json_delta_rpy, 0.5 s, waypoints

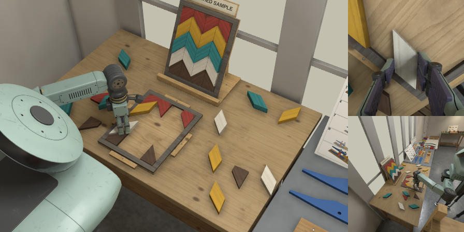R 585 174 890, 0 0 -100, -71 -71 0, 41. Base. Camera -202 -659 2177, 54 40 -74, 57 -82 -3

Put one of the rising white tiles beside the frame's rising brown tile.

{"arm": {"position": {"x": -0.6, "y": 0.8, "z": -1.0}, "grip": 0.47}, "base": {"forward": 0.1, "left": 0.1, "turn_left": 0.0}}
